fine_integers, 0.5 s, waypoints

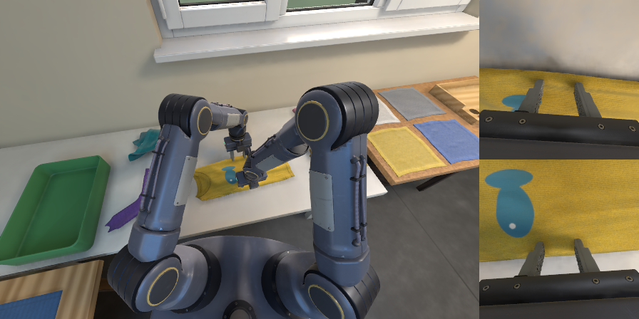R 409 -15 31, 21 7 -97, 33 -94 0, 44. L 545 34 31, -10 -3 -99, 34 -94 0, 46. Base. Head 3 55. Camera 46 4 727, 57 3 -82, 5 -100 0
40906,-1462,3133,-30402,-5175,-3458,4441,54500,3413,3067,30738,5428,-1605,4601,0,0,0,509,9605

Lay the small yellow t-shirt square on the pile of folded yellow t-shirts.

40911,-1443,1781,-30400,-5171,-3467,4441,54494,3421,1746,30736,5428,-1594,4601,-14,-8,-2,516,9605
